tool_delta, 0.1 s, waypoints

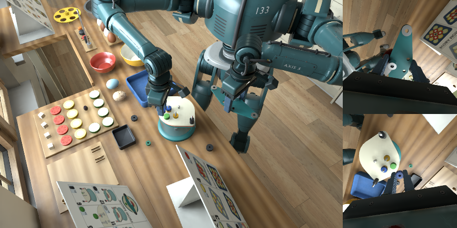R -51 690 533, -1 100 0, -28 -1 -96, 18. L 181 628 508, 1 100 0, -73 1 -68, 59. Base. Camera 869, -2 80 60, 100 3 0

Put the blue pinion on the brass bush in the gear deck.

R528473511501500500498 L500500499500500499495 B500500500
